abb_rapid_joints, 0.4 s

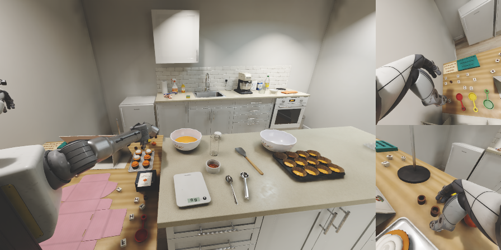R joints 55 61 -68 36 135 -43 -25, 723 -604 27, 4 39 -92, 99 -10 0, 62, tips 12 12 134, 26 89 135, 7 90 135, -11 43 71. L joints 104 43 -66 48 -102 81 -152, 803 134 493, 0 0 -100, -100 0 0, 61, tips 12 -12 134, 26 -89 135, 7 -90 135, -11 -43 71. Torso joints 736. Base. Camera -533 -347 779, 79 -46 -41, -51 -86 -1
T_ROB_R: MoveAbsJ [54.7,61.3,-68.4,35.8,134.6,-42.8,-25.5], vmax, fine, tool0;
T_ROB_R: g_MoveTo 61.8;
T_ROB_R: Set_thumb [12.2,11.6,133.9];
T_ROB_R: Set_index [25.8,89.4,135.4];
T_ROB_R: Set_middle [6.6,89.8,135.1];
T_ROB_R: Set_ring [-10.9,43.1,71.2];
T_ROB_L: MoveAbsJ [104.0,42.7,-65.6,48.2,-101.9,80.6,-152.0], vmax, fine, tool0;
T_ROB_L: g_MoveTo 61.0;
T_ROB_L: Set_thumb [12.3,-12.4,134.0];
T_ROB_L: Set_index [25.5,-89.3,135.5];
T_ROB_L: Set_middle [6.8,-89.8,135.4];
T_ROB_L: Set_ring [-11.0,-43.4,71.5];
Set_torso [735.8];
Set_base [0.0,0.0,0.0];

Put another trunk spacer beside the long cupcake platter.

T_ROB_R: MoveAbsJ [60.7,73.9,-77.0,54.3,134.5,-39.3,-14.6], vmax, fine, tool0;
T_ROB_R: g_MoveTo 61.6;
T_ROB_R: Set_thumb [12.1,11.2,133.8];
T_ROB_R: Set_index [25.8,89.2,135.4];
T_ROB_R: Set_middle [6.4,89.2,135.1];
T_ROB_R: Set_ring [-10.9,43.1,71.4];
T_ROB_L: MoveAbsJ [103.9,42.8,-65.6,48.4,-101.9,80.6,-151.9], vmax, fine, tool0;
T_ROB_L: g_MoveTo 61.4;
T_ROB_L: Set_thumb [12.0,-11.7,134.1];
T_ROB_L: Set_index [25.3,-89.1,135.5];
T_ROB_L: Set_middle [6.8,-90.0,135.4];
T_ROB_L: Set_ring [-10.5,-43.4,71.6];
Set_base [0.1,0.1,0.0];
